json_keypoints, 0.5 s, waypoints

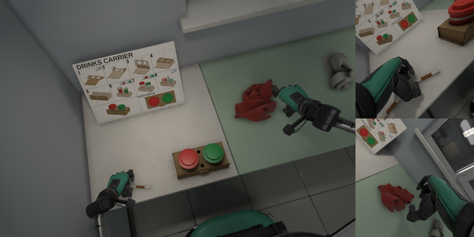R 528 -221 217, 27 -10 -96, 94 24 24, 31, tips 16 15 107, 16 78 108, 6 43 74, -10 40 66, -21 39 60. L 421 402 16, -5 -20 -98, -95 31 -1, 12, tips 17 -28 107, 18 -66 108, 6 -44 74, -10 -40 66, -21 -39 60. Base. Camera 189 211 1035, 42 -6 -90, -25 -97 -5
{"right": {"points": [496.1, -208.5, 331.7, 504.6, -227.1, 210.8, 552.1, -214.8, 222.8], "thumb": [16.1, 15.3, 107.3], "index": [16.0, 78.3, 107.8], "middle": [6.2, 43.4, 74.2], "ring": [-10.0, 40.1, 66.1], "little": [-21.5, 39.2, 59.6]}, "left": {"points": [427.5, 426.7, 133.1, 406.1, 406.9, 15.6, 436.1, 397.2, 16.0], "thumb": [17.0, -28.0, 106.6], "index": [17.6, -65.6, 107.7], "middle": [6.5, -43.6, 74.3], "ring": [-9.7, -40.3, 66.4], "little": [-21.2, -39.3, 59.9]}, "base": [0.0, 0.0, 0.000]}

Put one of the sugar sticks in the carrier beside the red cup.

{"right": {"points": [496.2, -208.5, 331.6, 504.7, -227.1, 210.7, 552.2, -214.9, 222.7], "thumb": [16.0, 15.4, 107.3], "index": [16.1, 78.2, 107.8], "middle": [6.2, 43.3, 74.2], "ring": [-10.1, 40.1, 66.1], "little": [-21.2, 39.2, 59.7]}, "left": {"points": [426.9, 426.9, 114.5, 405.8, 407.0, -2.9, 435.8, 397.6, -2.6], "thumb": [17.0, -27.8, 106.7], "index": [17.3, -65.4, 107.9], "middle": [6.4, -43.8, 73.7], "ring": [-9.8, -41.0, 65.7], "little": [-21.0, -39.5, 59.6]}, "base": [0.1, 0.0, 0.000]}
